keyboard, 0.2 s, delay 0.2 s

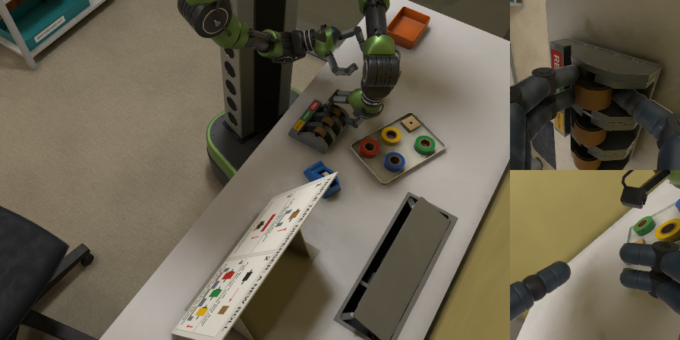R 299 984 984, 81 2 -58, -48 60 -64, 38, tips 0 -28 129, 12 27 130, -12 27 130. L 229 1076 869, -52 78 36, 64 63 -44, 27, tips 0 21 145, 12 -22 146, -12 -23 146. Base. Camera 1127, 0 85 53, 100 0 0

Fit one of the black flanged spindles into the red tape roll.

R> x1 L> r4 x15 thumb 0 1 1 index 0 -1 1 middle 0 -1 0
